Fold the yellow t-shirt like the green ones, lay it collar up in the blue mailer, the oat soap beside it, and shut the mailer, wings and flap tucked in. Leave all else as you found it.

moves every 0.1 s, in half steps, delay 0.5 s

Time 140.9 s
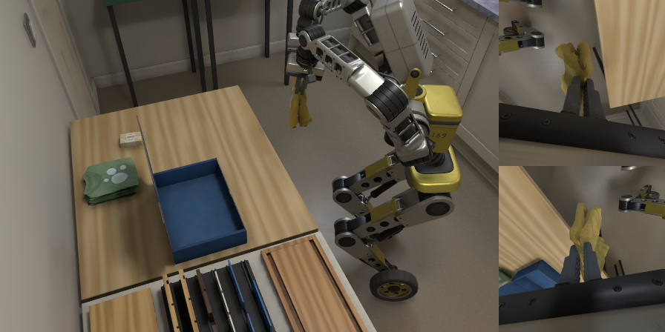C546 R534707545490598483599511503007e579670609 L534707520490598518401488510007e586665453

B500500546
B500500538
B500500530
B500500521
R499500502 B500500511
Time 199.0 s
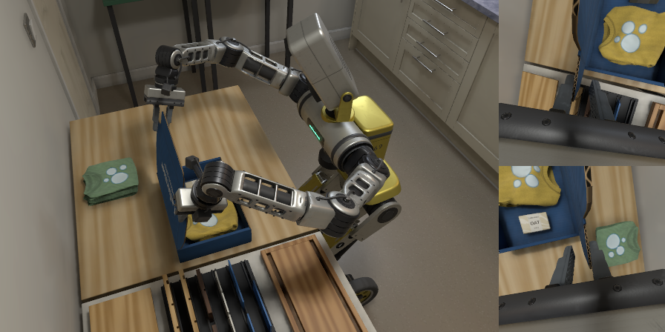C546 R426713489480588457411465470021e475693566 L454713405458588522589535531022e542696394

R500500500500500500497 L500500500500500500497
hold
R500500500500500500497 L500500500500500500497
hold
R502500501500500500497 L500500500500500500497
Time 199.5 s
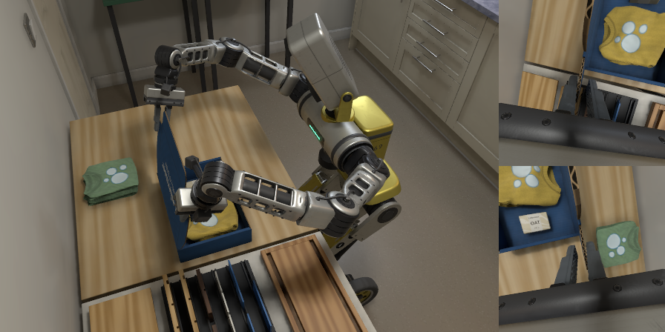C546 R426713489481588457411466470015e475693566 L454713405458588522589534531016e542696394

hold
L500500500500500500497
R498500499
hold
hold
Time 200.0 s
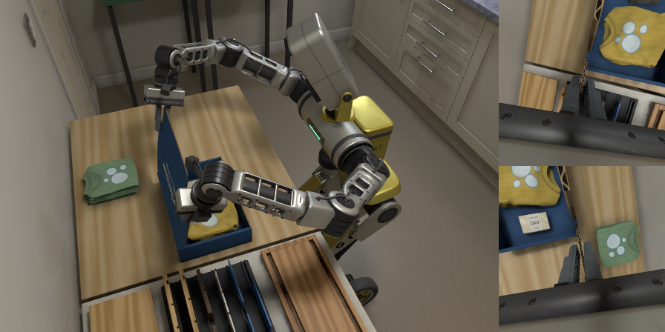C546 R426713489481589458411467470004e475693566 L454713405458588522589534531004e542696394

hold
L500500500499500502508
hold
R500500500499502502500 L500500500499498502500
R502500501496508500500 L502500501501492503500
R504500500494516499500 L504502502504484504500
R504500500494520499500 L504502502505480503500
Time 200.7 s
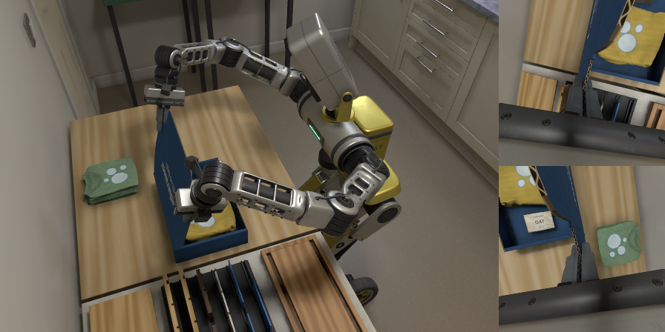C546 R426713489481589458411467469003e475693566 L455713405459588523589533531002e542695394

R504502500492520498500 L504502502507480504500
R506502501492522498500 L504502502507478504500
R506502501492524498500 L505502503507476504500
R506502501490526497500 L504502504509474505500
R505502498490528497500 L504502504509472505500
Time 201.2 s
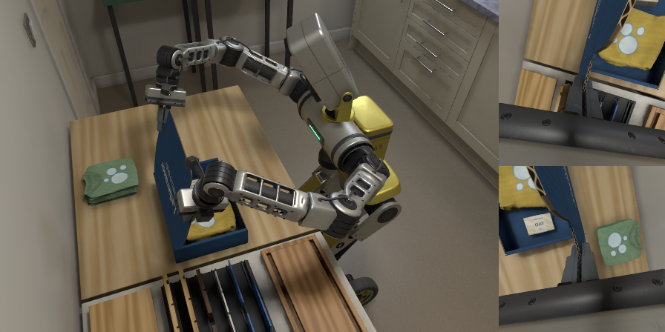C546 R427713489478588457408466478003e475693569 L455713406456587521586534539003e545696392

R507502499490530497500 L504502504509470505500
R507502499490530497500 L506502505511470505500
R508502497490530497500 L504502506512468504500
R508502497490532497500 L504502506512468504500
R508502497488532496500 L504502506511468505500e520492497
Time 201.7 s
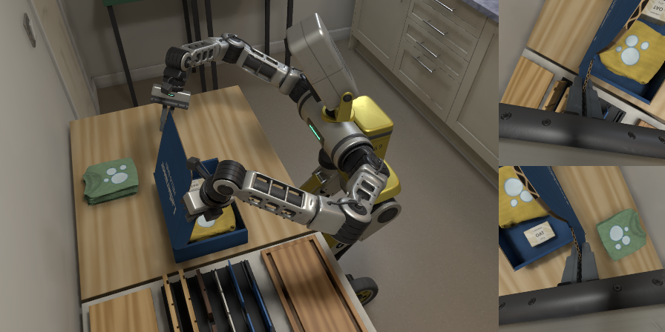C546 R428714489471585456405468501003e477692573 L456714407449585517574532559003e550697389

R508502497488532496500 L505502507511468505500
R507502495488534496500e509484500 L504502506512468504500
R507502495488534496500e509482496 L503502508512466504500
R507502495488534496500e507484495 L503502508512466504500
R507502495488534496500 L503502508511466505500
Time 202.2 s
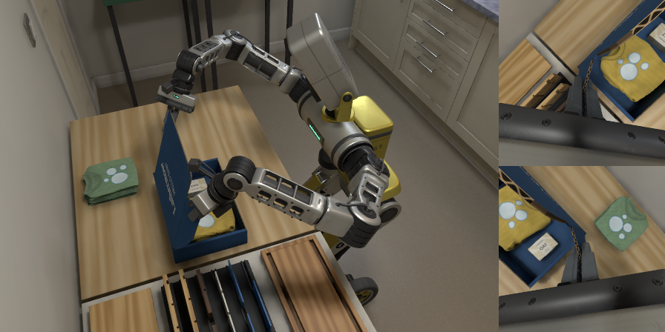C546 R431714489460581458410473534003e478691576 L458714408442581509550527582003e555696387

R505502494490532497500 L501502507512466504500
R505502494490532497500 L501502507512468504500
R505502494489532495500 L501500507510468503500
R505500494489532495500 L500500509509468505500
R505500494490532497500 L500500509511468505500
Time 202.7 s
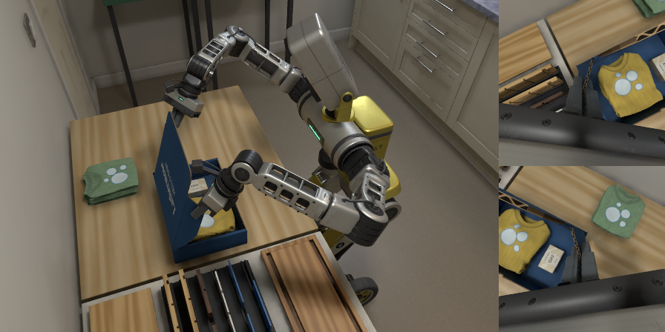C546 R433715487450578463424482563003e480687575 L459715411438578499521519596003e557695387

R505500494490530497500 L500500509511470505500
R503500495490530497500 L499500506510472503500
R503502495490528497500 L497502505510472503500
R503502495490526497500 L499500506510474503500
R503500495491526495500 L499500506507476504500
